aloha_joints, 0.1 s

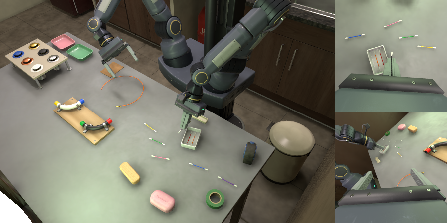R joints -2 15 -9 110 48 65 91, 417 -93 164, 7 87 -50, 85 -31 -43, 110. L joints 49 8 50 129 122 -31 47, 412 257 57, 43 4 -90, 8 -100 0, 1. Torso joints 397. Camera 874 746 901, -41 -52 -75, -73 68 -7
[0.847, 0.132, 0.874, 2.254, 2.128, -0.540, 0.822, 0.01, -0.027, 0.258, -0.154, 1.924, 0.839, 1.142, 1.590, 1.00, 0.397]

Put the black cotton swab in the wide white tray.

[0.807, 0.146, 0.824, 2.239, 2.044, -0.596, 1.030, 0.00, -0.018, 0.253, -0.160, 1.922, 0.832, 1.156, 1.587, 1.00, 0.397]
